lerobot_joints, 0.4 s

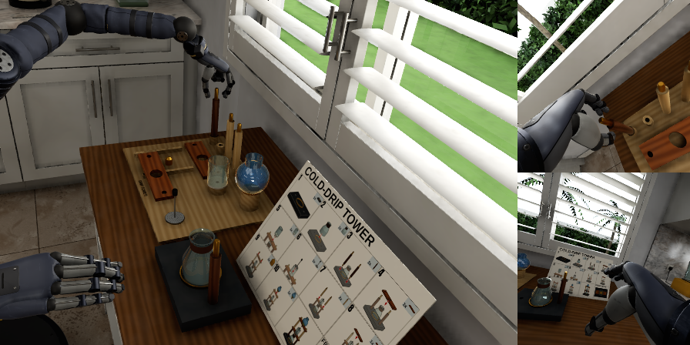R joints 67 66 -61 112 -93 25 -160, 579 -165 1040, 30 61 -73, 77 31 57, 96, tips 15 -12 123, 21 106 124, 4 106 125, -13 107 122, -28 104 102. L joints 46 101 -51 79 84 -53 25, 417 730 950, 0 0 -100, -77 -64 0, 40, tips 15 -20 125, 24 -73 126, 6 -75 125, -9 -40 66, -21 -39 59. Torso joints 613. Base. Camera 916 -548 1562, -21 81 -55, 94 31 10
{"right_j1.pos": 66.7, "right_j2.pos": 66.2, "right_j3.pos": -60.7, "right_j4.pos": 111.8, "right_j5.pos": -93.0, "right_j6.pos": 24.7, "right_j7.pos": -159.9, "right_grip.pos": 100, "right_thumb_x.pos": 15.0, "right_thumb_y.pos": -12.0, "right_thumb_z.pos": 123.1, "right_index_x.pos": 21.1, "right_index_y.pos": 105.7, "right_index_z.pos": 124.2, "right_middle_x.pos": 4.0, "right_middle_y.pos": 106.3, "right_middle_z.pos": 125.3, "right_ring_x.pos": -12.5, "right_ring_y.pos": 106.7, "right_ring_z.pos": 121.6, "right_little_x.pos": -28.1, "right_little_y.pos": 104.4, "right_little_z.pos": 102.2, "left_j1.pos": 46.3, "left_j2.pos": 101.4, "left_j3.pos": -51.1, "left_j4.pos": 78.9, "left_j5.pos": 84.0, "left_j6.pos": -53.2, "left_j7.pos": 24.8, "left_grip.pos": 41, "left_thumb_x.pos": 15.2, "left_thumb_y.pos": -19.6, "left_thumb_z.pos": 124.8, "left_index_x.pos": 23.9, "left_index_y.pos": -73.2, "left_index_z.pos": 126.0, "left_middle_x.pos": 6.4, "left_middle_y.pos": -75.4, "left_middle_z.pos": 125.4, "left_ring_x.pos": -9.5, "left_ring_y.pos": -40.0, "left_ring_z.pos": 65.9, "left_little_x.pos": -21.2, "left_little_y.pos": -39.4, "left_little_z.pos": 59.5, "t1.pos": 613.0, "forward.pos": 0.0, "left.pos": 0.0, "turn_left.pos": 0.0}

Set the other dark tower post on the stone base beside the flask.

{"right_j1.pos": 66.7, "right_j2.pos": 66.2, "right_j3.pos": -60.7, "right_j4.pos": 111.8, "right_j5.pos": -93.0, "right_j6.pos": 24.7, "right_j7.pos": -159.9, "right_grip.pos": 100, "right_thumb_x.pos": 14.9, "right_thumb_y.pos": -12.0, "right_thumb_z.pos": 123.1, "right_index_x.pos": 21.1, "right_index_y.pos": 105.6, "right_index_z.pos": 124.3, "right_middle_x.pos": 3.9, "right_middle_y.pos": 106.3, "right_middle_z.pos": 125.3, "right_ring_x.pos": -12.6, "right_ring_y.pos": 106.7, "right_ring_z.pos": 121.6, "right_little_x.pos": -28.2, "right_little_y.pos": 104.3, "right_little_z.pos": 102.2, "left_j1.pos": 44.9, "left_j2.pos": 101.1, "left_j3.pos": -54.8, "left_j4.pos": 79.2, "left_j5.pos": 83.9, "left_j6.pos": -48.3, "left_j7.pos": 26.4, "left_grip.pos": 24, "left_thumb_x.pos": 15.3, "left_thumb_y.pos": -27.6, "left_thumb_z.pos": 124.8, "left_index_x.pos": 23.9, "left_index_y.pos": -61.6, "left_index_z.pos": 126.0, "left_middle_x.pos": 6.4, "left_middle_y.pos": -67.0, "left_middle_z.pos": 125.4, "left_ring_x.pos": -9.5, "left_ring_y.pos": -40.0, "left_ring_z.pos": 66.1, "left_little_x.pos": -21.1, "left_little_y.pos": -39.4, "left_little_z.pos": 59.5, "t1.pos": 613.0, "forward.pos": -0.1, "left.pos": 0.0, "turn_left.pos": 0.0}
